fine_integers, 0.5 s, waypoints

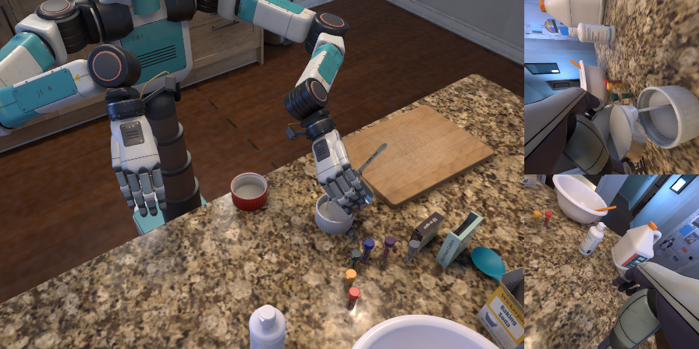R 521 -200 201, -1 1 -100, 96 -27 -1, 93, tips 15 -10 122, 21 103 119, 4 105 123, -13 106 120, -28 101 98. L 686 162 107, 55 48 -68, -65 76 1, 70, tips 16 -5 123, 21 -95 122, 4 -85 123, -12 -82 120, -28 -83 106. Camera 1078 -328 774, -58 39 -71, 56 83 -1
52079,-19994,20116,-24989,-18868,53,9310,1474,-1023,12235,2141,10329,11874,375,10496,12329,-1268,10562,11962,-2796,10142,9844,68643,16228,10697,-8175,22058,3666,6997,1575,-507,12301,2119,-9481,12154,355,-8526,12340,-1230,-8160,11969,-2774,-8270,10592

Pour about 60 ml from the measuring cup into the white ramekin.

52073,-20004,20123,-24989,-18868,51,9310,1479,-1014,12238,2144,10334,11872,383,10442,12321,-1261,10567,11989,-2794,10140,9804,68905,16524,10622,-8830,23920,3007,5444,1743,-4324,11389,2034,-7600,12363,411,-6965,12108,-1236,-8177,11968,-2775,-8323,10598
